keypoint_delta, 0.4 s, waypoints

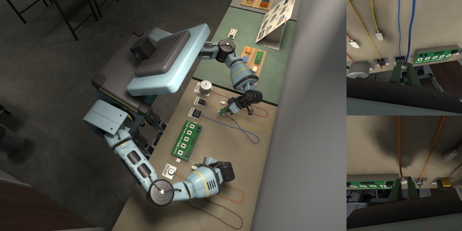R 96 1018 247, -54 79 27, -28 13 -95, 17. L 260 957 558, -58 81 7, -52 -31 -80, 17. Base. Camera 1081, -2 87 49, 100 3 0

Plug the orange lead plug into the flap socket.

R449427499549503531565512566 L500500500508504513491494486 B500500500
